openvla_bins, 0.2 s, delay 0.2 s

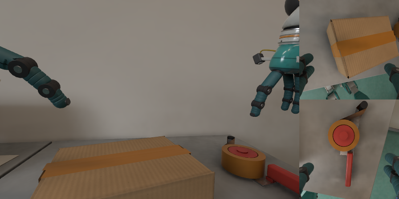R 308 22 358, -6 96 27, 93 -5 36, 121, tips 0 -70 145, 12 68 146, -12 68 147. L -184 24 193, 36 81 47, 92 -38 -5, 121, tips 0 70 145, 12 -68 146, -12 -68 146. Base. Camera 245, 0 -100 -9

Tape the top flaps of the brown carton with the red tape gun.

128 128 128 128 128 128 245 128 128 128 128 128 128 128 128 128 115 124 127 117 118 116 244 128 128 128 128 128 128 128 128 128 128 128 128
